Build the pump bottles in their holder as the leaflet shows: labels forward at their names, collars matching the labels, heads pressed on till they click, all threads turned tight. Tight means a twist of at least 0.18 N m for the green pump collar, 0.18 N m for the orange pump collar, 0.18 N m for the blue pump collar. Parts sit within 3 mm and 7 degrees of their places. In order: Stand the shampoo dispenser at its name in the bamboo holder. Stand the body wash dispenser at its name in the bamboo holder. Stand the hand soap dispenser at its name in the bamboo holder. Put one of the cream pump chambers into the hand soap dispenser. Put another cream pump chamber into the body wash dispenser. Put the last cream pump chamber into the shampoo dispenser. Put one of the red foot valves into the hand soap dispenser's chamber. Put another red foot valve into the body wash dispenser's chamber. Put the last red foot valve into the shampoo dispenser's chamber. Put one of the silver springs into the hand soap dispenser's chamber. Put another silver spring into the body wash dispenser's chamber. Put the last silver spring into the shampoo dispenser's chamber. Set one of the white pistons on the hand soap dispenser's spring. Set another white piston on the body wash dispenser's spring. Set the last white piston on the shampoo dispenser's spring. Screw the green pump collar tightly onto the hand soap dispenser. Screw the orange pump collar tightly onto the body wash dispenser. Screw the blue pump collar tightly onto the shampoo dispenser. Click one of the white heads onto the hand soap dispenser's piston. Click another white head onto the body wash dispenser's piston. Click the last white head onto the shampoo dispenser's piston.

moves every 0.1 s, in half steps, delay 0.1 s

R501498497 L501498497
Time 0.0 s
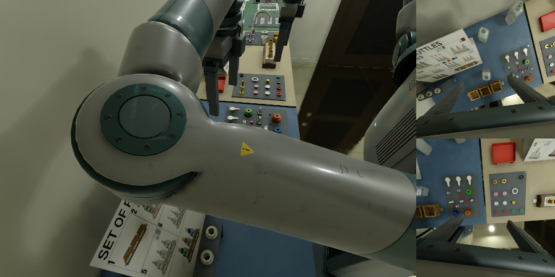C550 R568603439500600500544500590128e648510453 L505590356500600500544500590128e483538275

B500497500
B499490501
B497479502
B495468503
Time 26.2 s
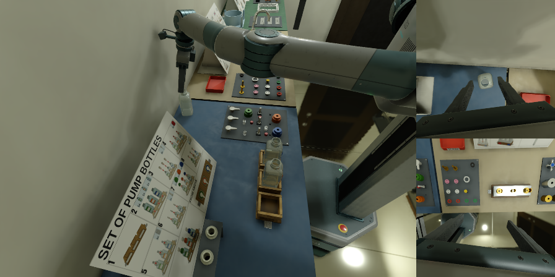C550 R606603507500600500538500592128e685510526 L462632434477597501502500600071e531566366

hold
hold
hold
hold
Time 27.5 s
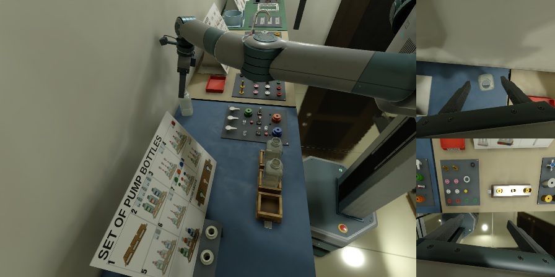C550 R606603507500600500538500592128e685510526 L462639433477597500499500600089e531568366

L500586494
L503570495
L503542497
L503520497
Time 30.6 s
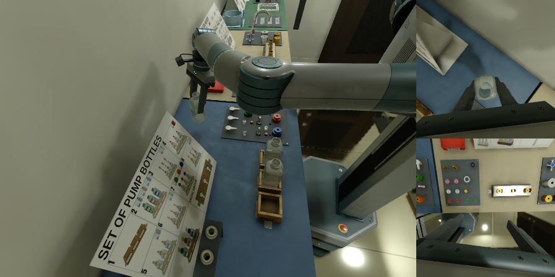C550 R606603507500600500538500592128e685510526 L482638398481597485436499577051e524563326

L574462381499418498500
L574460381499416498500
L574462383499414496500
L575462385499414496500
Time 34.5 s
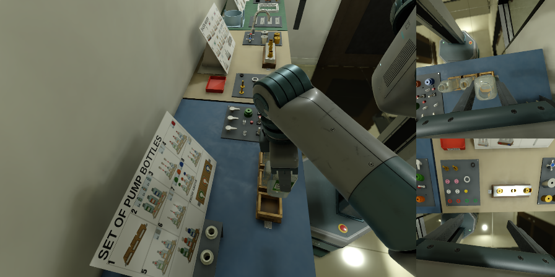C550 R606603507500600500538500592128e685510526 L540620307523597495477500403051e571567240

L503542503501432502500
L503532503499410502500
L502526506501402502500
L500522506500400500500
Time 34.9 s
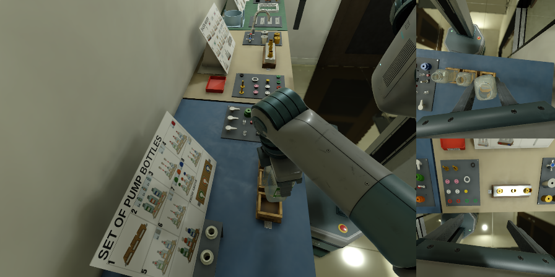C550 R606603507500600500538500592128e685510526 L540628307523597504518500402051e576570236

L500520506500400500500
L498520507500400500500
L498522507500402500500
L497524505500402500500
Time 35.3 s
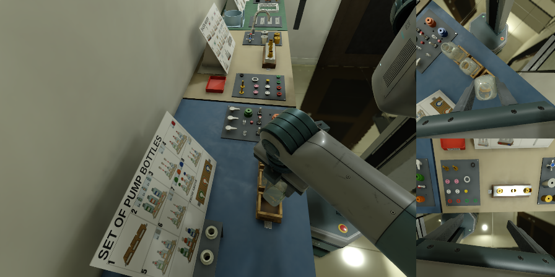C550 R606603507500600500538500592128e685510526 L539632308517597517572500430051e584572232

L497526503500406500500
L498536501500430500500
Re496500501 L500542500500460500500e519512492
L502534499
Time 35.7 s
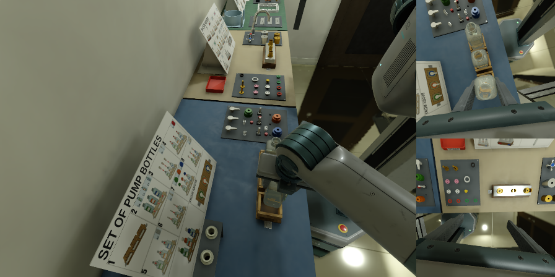C550 R606603507500600500538500592128e685510526 L539638309507597523597500474051e590573229

L501518502501496502500
hold
hold
L502498499
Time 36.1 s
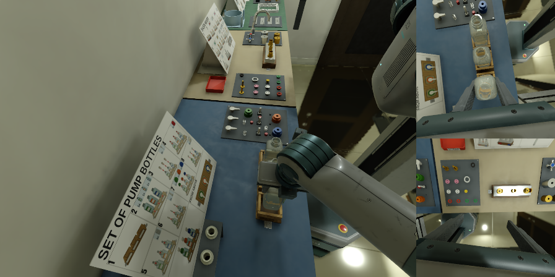C550 R606603507500600500538500592128e685510526 L539642309505597523597500478051e591574229

hold
hold
L502516501
L504534501
L504544501
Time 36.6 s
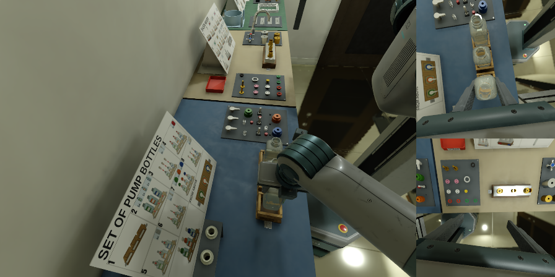C550 R606603507500600500538500592128e685510526 L539642309505597523597500477051e590574229

L504540501
L502538501
L502534501
L502522501
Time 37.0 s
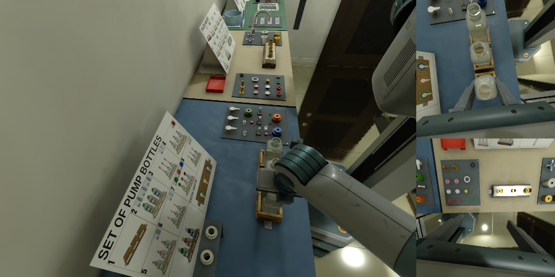C550 R606603507500600500538500592128e685510526 L539650309505597523597500478051e590575229

L502510501
hold
hold
hold
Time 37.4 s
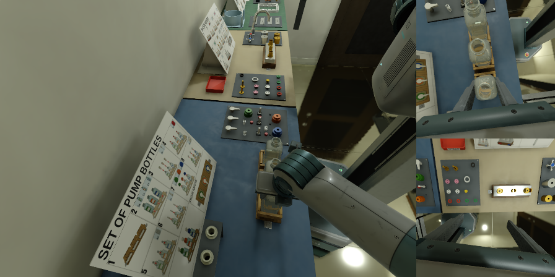C550 R606603507500600500538500592128e685510526 L539653309505597523597500478051e590575229

L502500501500500500520
hold
hold
hold
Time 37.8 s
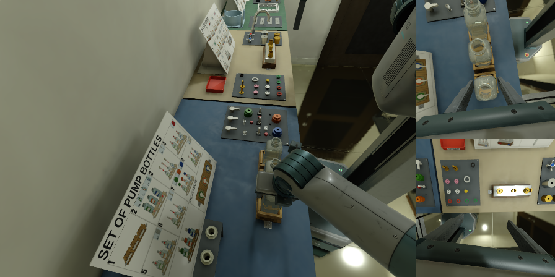C550 R606603507500600500538500592128e684510526 L539653309505597523597500478071e590575229

hold
L502496499
L502488499
L502466501
L502440501
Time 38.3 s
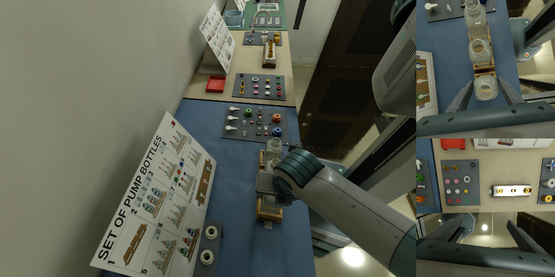C550 R606603507500600500538500592128e685510526 L539651309505597523597500478071e590575229

L500410500
L497394497500502500500
L482398487496506501500
L461418474494510500500
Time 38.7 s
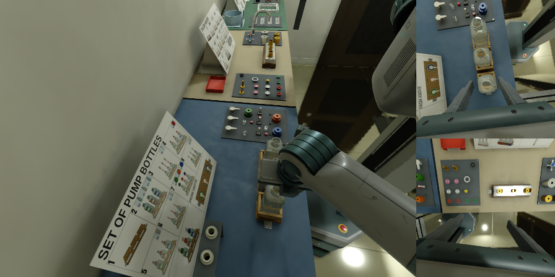C550 R606603507500600500538500592128e685510526 L538637309505597523597501477071e591574229

L431442458490514501500
L407460444487518504500
L394472437485520504500
L391476432483522507500
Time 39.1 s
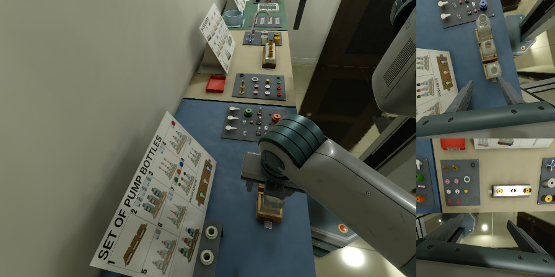C550 R606603507500600500538500592128e685510526 L523626300506599516594500467071e582571233

L389476432481524508500e442478536
L389476432482524509500e442474538
L392476436484522509500
L399480438486518508500
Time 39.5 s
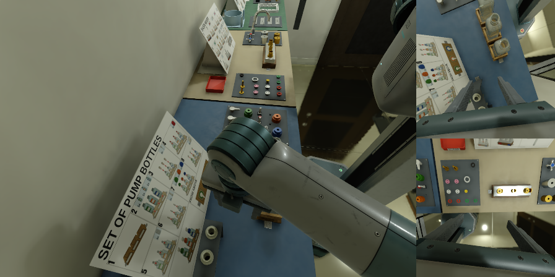C550 R606603507500600500538500592128e685510526 L506623289504600507589500455071e575568237

L419494451488514508500
L441508463
L469514480
L486510489497502503500
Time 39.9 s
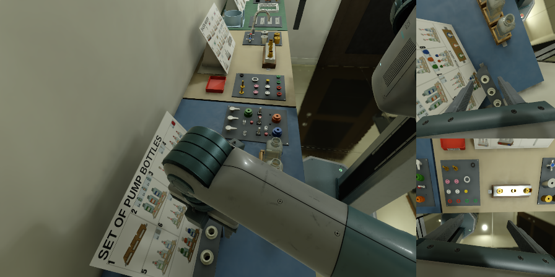C550 R606603507500600500538500592128e685510526 L492623281501600501586500448071e567565242

hold
hold
L502498501
hold
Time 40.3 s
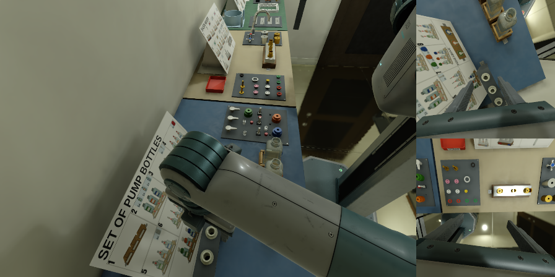C550 R606603507500600500538500592128e685510526 L491624281500600500585500448071e567565243

hold
L502520501500500500465
L504544501
L504558501
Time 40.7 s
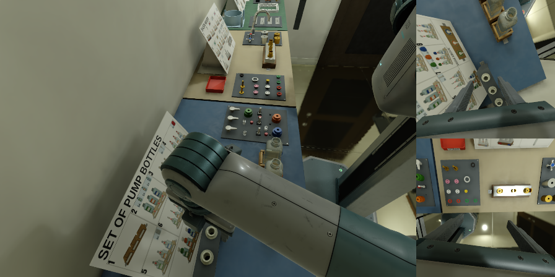C550 R606603507500600500538500592128e685510526 L491626281500600500585500448071e567566243

L504554501
L502534501
L502518501501500502500
hold
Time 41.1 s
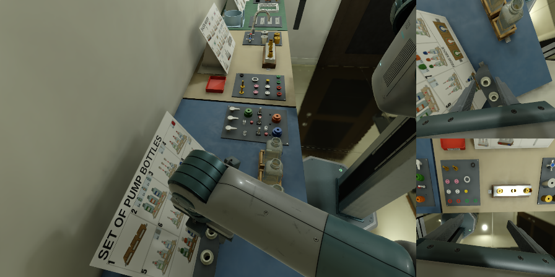C550 R606603507500600500538500592128e685510526 L491635281500600500585500448036e567568242

hold
hold
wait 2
L502496501500500500463
hold
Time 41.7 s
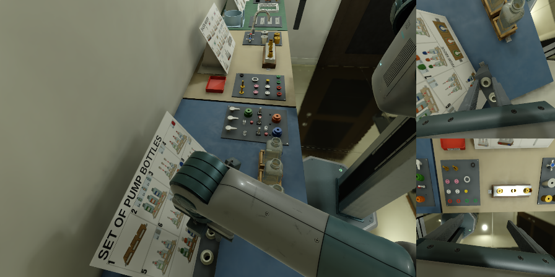C550 R606603507500600500538500592128e685510526 L491635281500600500585500448036e567568242

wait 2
L502498499
hold
L502496499
L502494501
L502478501
L502454501
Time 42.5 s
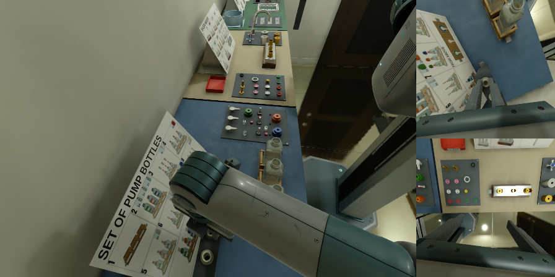C550 R606603507500600500538500592128e685510526 L491635281500600500585500448020e567568242

L502422501
L502394501
L502376501e486464515
L502366499
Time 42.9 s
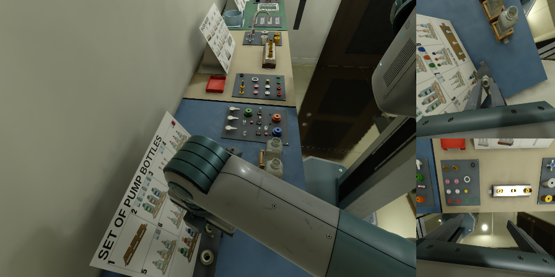C550 R606603507500600500538500592128e685510526 L491621281500600501585501448020e566565243

L511376503
L522396510
L547426524
L574454539
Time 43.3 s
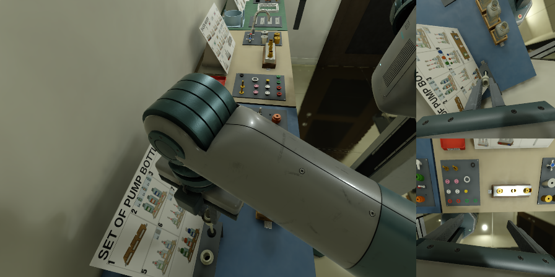C550 R606603507500600500538500592128e685510526 L492602282500600501585501448020e565560245

L598476551
L614488561
L618492563
L621492567
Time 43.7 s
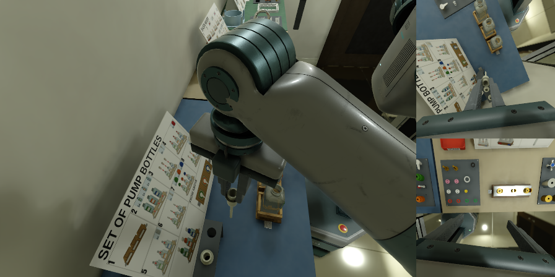C550 R606603507500600500538500592128e685510526 L509596291499600500585501448020e571561240

L619492565
L616494562
L601500554
L581508543
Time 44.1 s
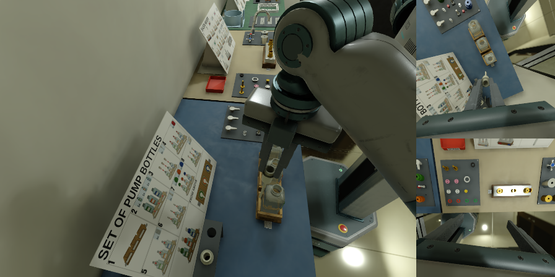C550 R606603507500600500538500592128e685510526 L527595301499600499585501448020e573562238

L554512528
L528512517
hold
hold
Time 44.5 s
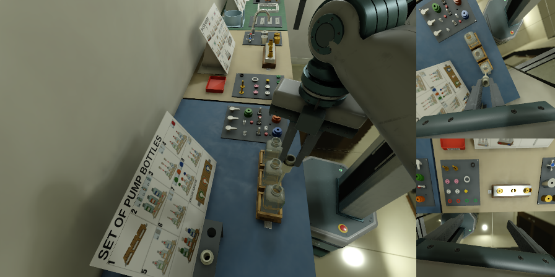C550 R606603507500600500538500592128e685510526 L538597307500600500585500448020e574563238

hold
L504498499
hold
hold
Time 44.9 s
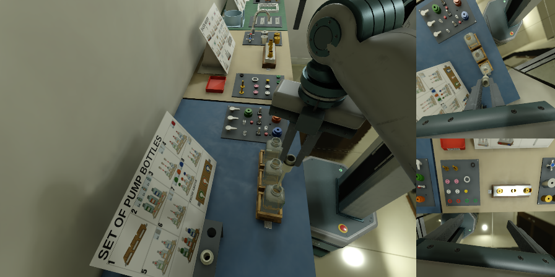C550 R606603507500600500538500592128e685510526 L538597307500600500585500448020e574563238

hold
L502524499
L502550499
L502580499
L502596499
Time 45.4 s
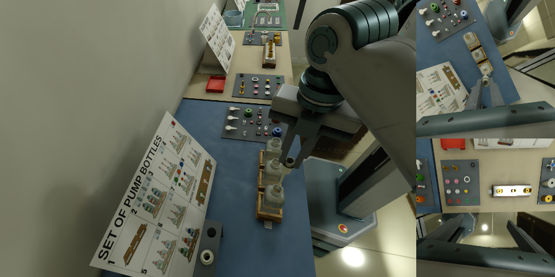C550 R606603507500600500538500592128e685510526 L538602307500600500585500448020e576565236

L502606501
L502606499
L502592499
L502574501
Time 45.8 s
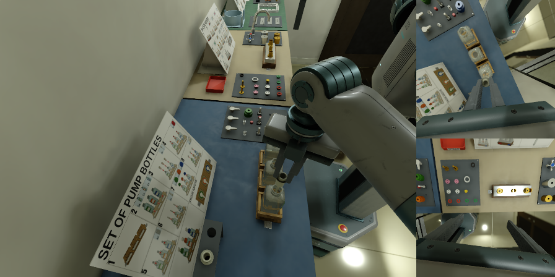C550 R606603507500600500538500592128e685510526 L538619307501600500585499448020e579569235

L504552501
L502538501
L502528499
L502522499
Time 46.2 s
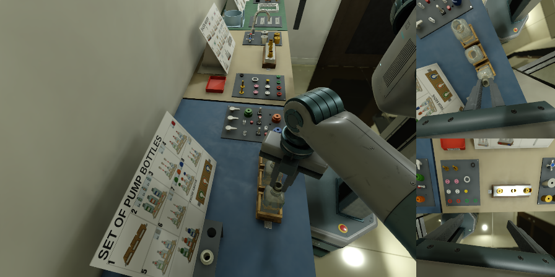C550 R606603507500600500538500592128e685510526 L538630307500600500585500448020e580571234

L502514499
hold
hold
hold
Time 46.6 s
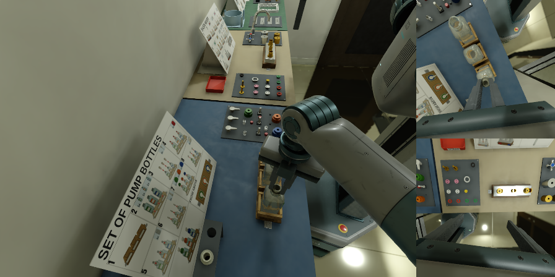C550 R606603507500600500538500592128e685510526 L538633307500600500585500448020e581571233

L502498499500500500516
hold
hold
hold
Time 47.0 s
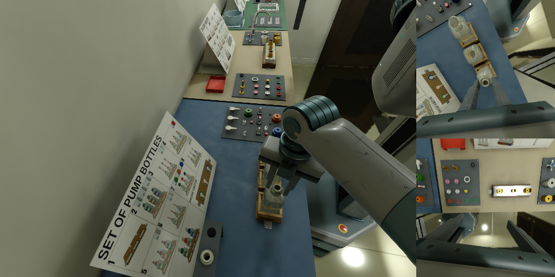C550 R606603507500600500538500592128e685510526 L538633307500600500585500448036e581571233

L502496501
L502494501
L499482498
L491466492
L472460477500504500500
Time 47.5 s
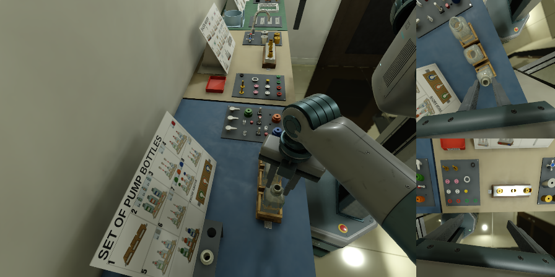C550 R606603507500600500538500592128e685510526 L538632307500600500585500448036e581571233

L448468459500508500500
L426480440500512500500
L410488428500516500500
L402492420498518501500
